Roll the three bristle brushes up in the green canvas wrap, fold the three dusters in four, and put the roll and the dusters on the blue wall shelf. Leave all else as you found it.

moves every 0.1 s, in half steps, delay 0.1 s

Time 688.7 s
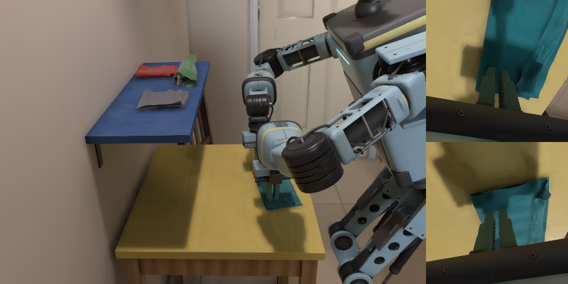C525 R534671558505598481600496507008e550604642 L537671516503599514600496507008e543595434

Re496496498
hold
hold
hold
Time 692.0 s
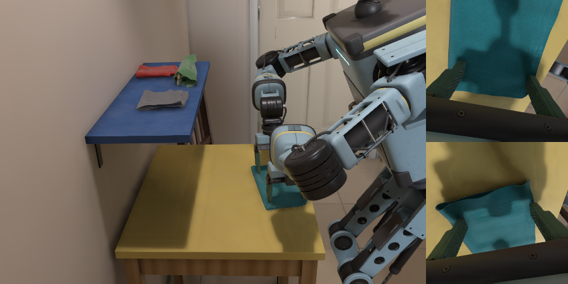C525 R545672559504598481600497507095e552605644 L548671516502599513600497508092e544599434

R501456514506488504500 L498468496494476498495
R497460522504484504500 L496474496496472498500
R497466530504482504497 L496480496498468498494
R496472538504480504500 L496486494496464498500
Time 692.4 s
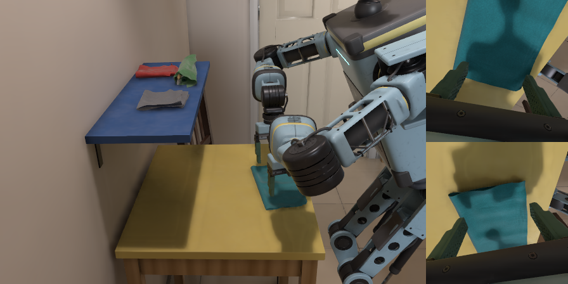C525 R545662562503599485599500516095e550599646 L547664516501600510597497523083e543596434

R494476544504480504500 L496488492496464498495
R490480548502480504500 L498490492498466498500
R490480550502480504500 L498492490498464498495e502494494
R490484552504480504500 L498494490496464498500
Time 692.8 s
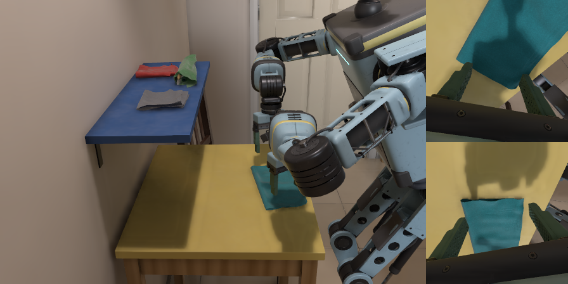C525 R543657571502599488595502531092e553594653 L546662514500600507588496548072e544597434

R488484555504478504500 L496494490496466498494
R490484554504478502500e526470539 L498496490498466496500
R490484552504480504500 L498498490498464496496
R490484548504480504500 L500500492498464498500
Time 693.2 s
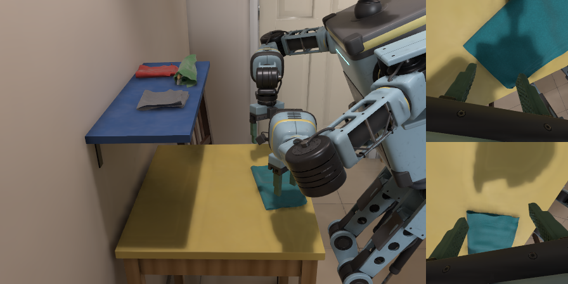C525 R541653584501600491588504547092e560587664 L545660512501600505570496571057e544596432

R492484546504480502500 L500502494498466500495
R492482544506480502500 L500502494498466500500
R492482544506480504500 L500502494498464500496
R490482544506480504500 L500502494498464500500
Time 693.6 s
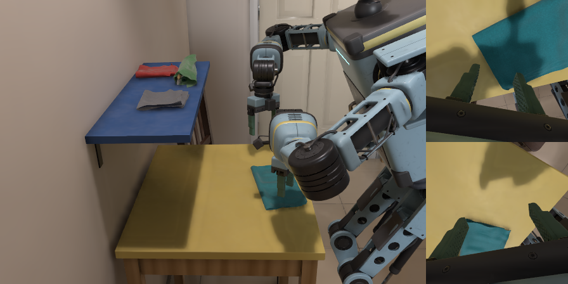C525 R539649593500600494580504560092e565583669 L545660511500600503549497587048e546598432

R492484546506480502500 L500504496498466498495
R492484546504480502500 L500506496498466498500
R490484544504482504500 L500506496500464500496e504504498
R490484544506480504500 L500508496500464500500
